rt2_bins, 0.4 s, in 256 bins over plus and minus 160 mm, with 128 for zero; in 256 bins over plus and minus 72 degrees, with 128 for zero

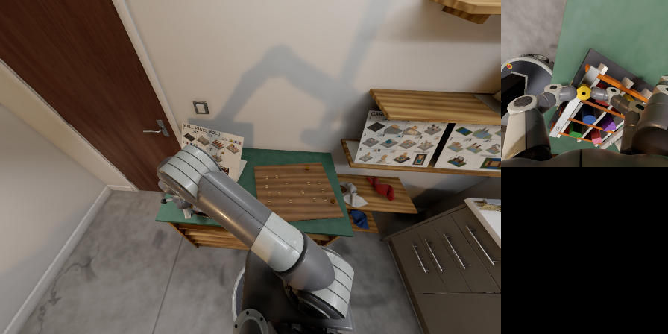R 370 532 915, 5 2 -100, 95 31 5, 20, tips 0 -24 157, 30 126 156, 0 19 159, -30 127 155. Base. Camera 14 164 1791, 60 6 -79, 9 -100 0

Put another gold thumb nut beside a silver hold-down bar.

0 128 127 128 128 128 42 246 128 128 128 128 128 128 128 128 128 128 128 128 128 128 128
